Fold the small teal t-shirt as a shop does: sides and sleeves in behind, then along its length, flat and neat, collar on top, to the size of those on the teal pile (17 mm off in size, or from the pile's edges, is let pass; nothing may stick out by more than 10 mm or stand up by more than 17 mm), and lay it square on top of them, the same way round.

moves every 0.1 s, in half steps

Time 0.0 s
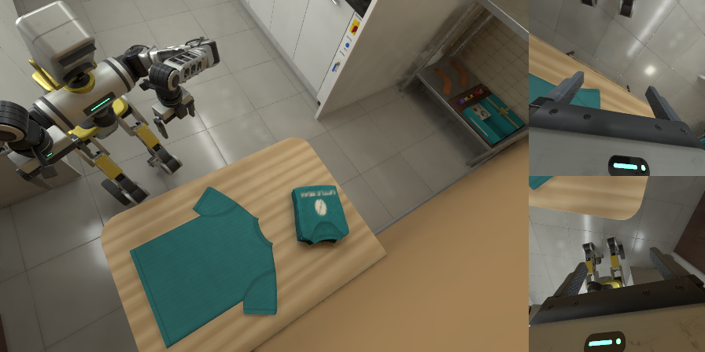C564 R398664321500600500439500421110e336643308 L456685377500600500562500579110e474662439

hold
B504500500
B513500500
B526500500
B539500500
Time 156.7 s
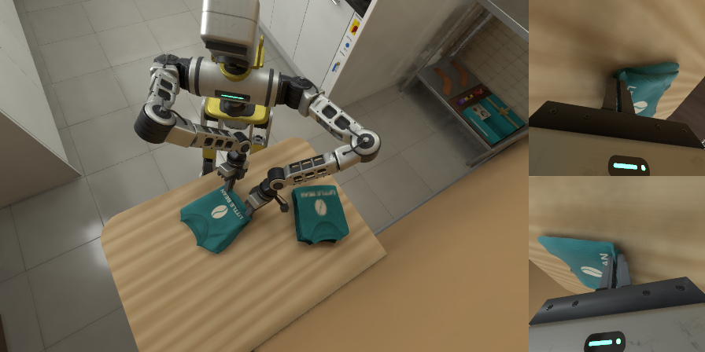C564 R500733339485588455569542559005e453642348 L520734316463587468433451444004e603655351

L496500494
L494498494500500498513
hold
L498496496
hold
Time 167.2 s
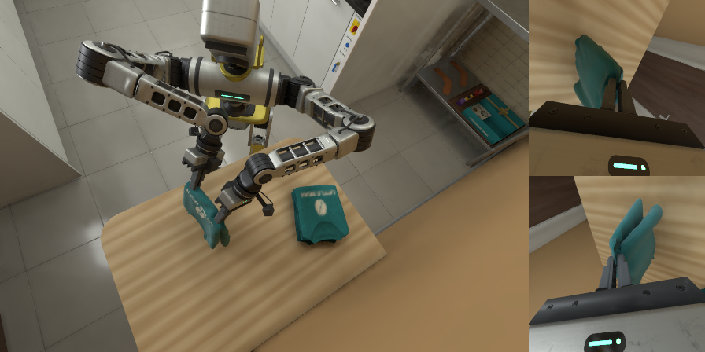C564 R476679319471578444560560552005e425616368 L496679296454580461439440448007e586634348

R494486494 L494486494e496492502
Le500498502
hold
hold
hold
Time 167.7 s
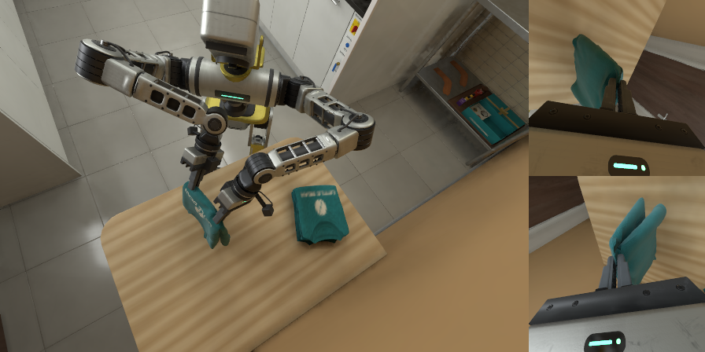C564 R476677318471577443560561552005e425615369 L495678295454579460440439449007e586633348

hold
hold
hold
hold
hold
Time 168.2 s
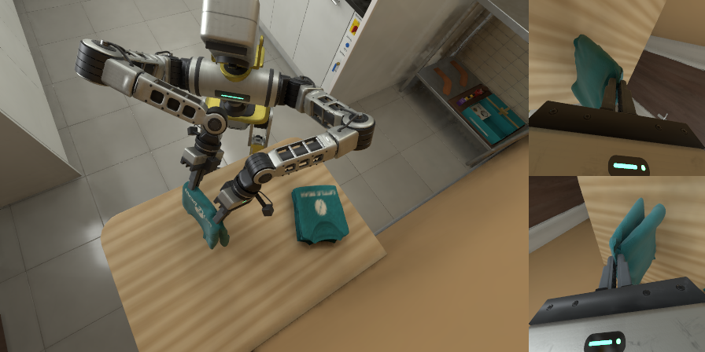C564 R476677318471577443560561552005e425615369 L495678295454579460440439449006e586633348

hold
hold
hold
R481500483498500502500 L482498485498500502500
R461502467496502504500 L463496467498500504500
R453504461 L455500463498500504500
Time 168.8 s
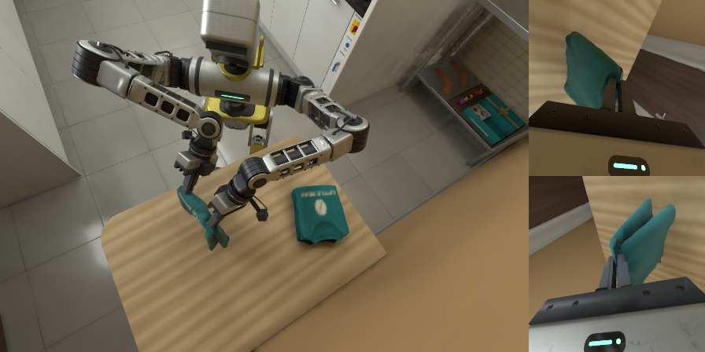C564 R470678314469576442559563551005e422616369 L490678291452578460441438449006e582634346

R459500465498500502500 L459500465496500504500
R463498467496500502500e478504507 L463498467
R463500469496500504500 L463498469498500502500
R465500471 L465500471498500502500
R467502473498500502500 L469500473498500502500
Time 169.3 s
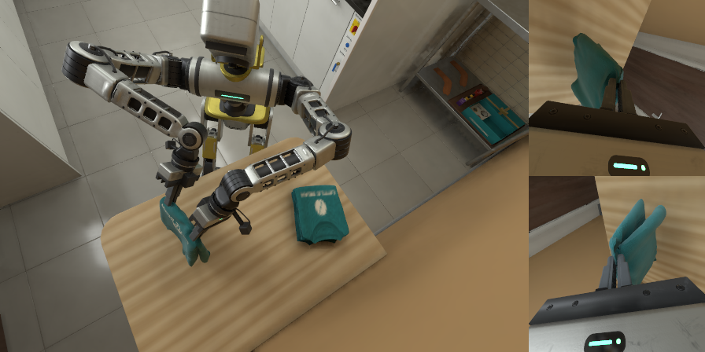C564 R460678305468574441558565549005e416619370 L480678282451576458442435450006e570636342

R471500475 L471498475496500502500
R473500477498500502500 L473500477
R475500479 L475500479498500502500
R477502481498500502500 L477502481498500504500
R482502485 L482502485
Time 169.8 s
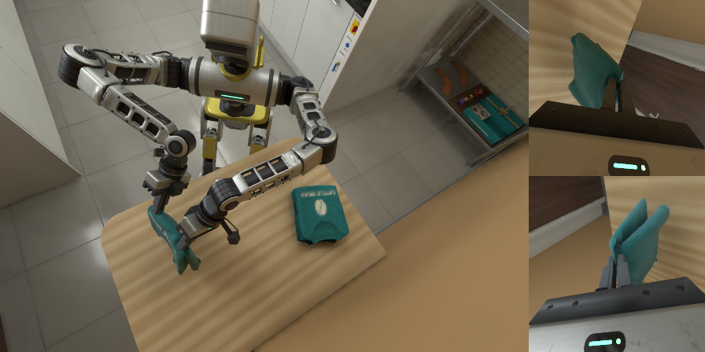C564 R453678299467573440557566548005e412621370 L473678276449575457443433452006e562639339

R484502486498500502500 L484500486
R486500488 L488500488
R490500490 L490502490
R494502494 L494502494
R498504498 L496504496
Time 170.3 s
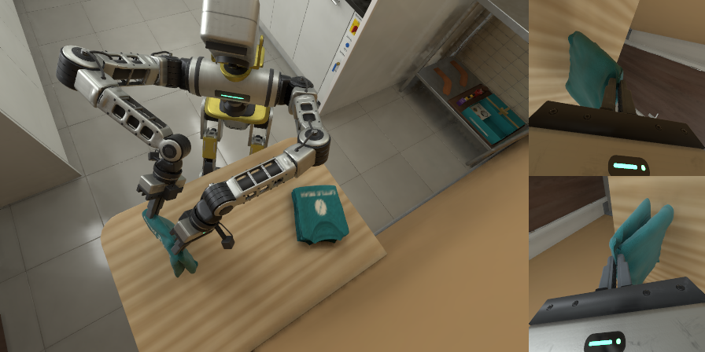C564 R450679297466572440557567548005e411623370 L470678274449574457443433452006e557641338

R500510500 L498510498
R500518500 L500516500
R500526500 L502526500
R502532502 L502532500
R502532502 L502532502
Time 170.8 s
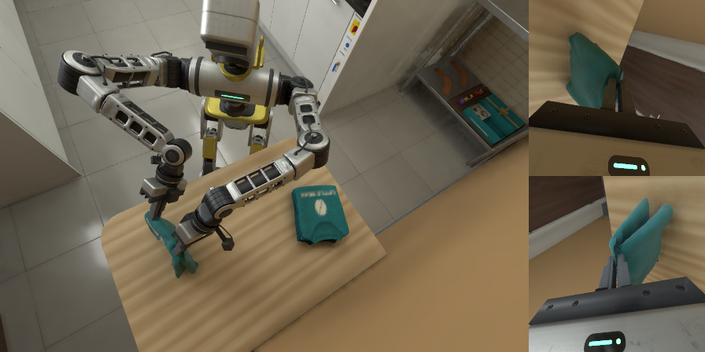C564 R450685297466572440557567548005e411625368 L470685273449574457443433452006e558643338

R504526504 L504526504
R512518512 L512518510
R521510517e516492496 L521510517
R529506525 L529506525
R535506529 L535506529
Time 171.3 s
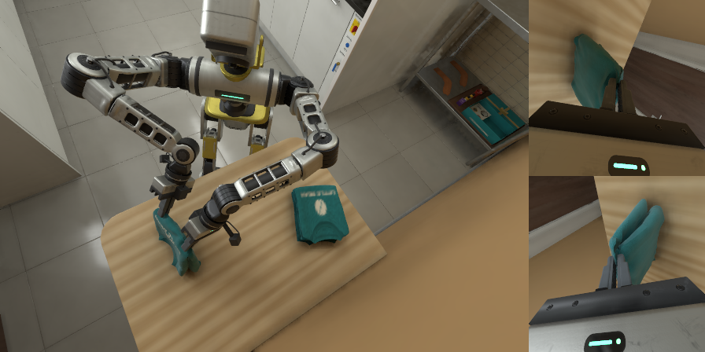C564 R455689301466572439557567548005e413624366 L475689278449574457443433452006e564642338

R537510531 L537512531
R535516531 L537514531
R535520531 L535518531e540488515
R535520531 L535522531
R535524531 L535526529
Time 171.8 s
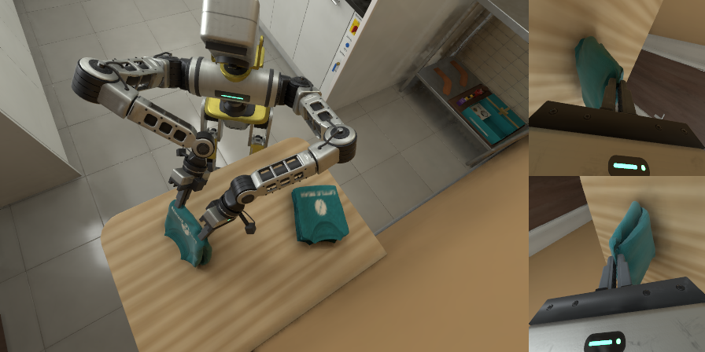C564 R465694310466572440557567548005e421624363 L485694287449574457444433452006e576640342

R535528529 L535530529500500500500
R533534527 L533532527
R533536527e541506481 L533536527
R533538527 L533538527
R533540529 L533540527
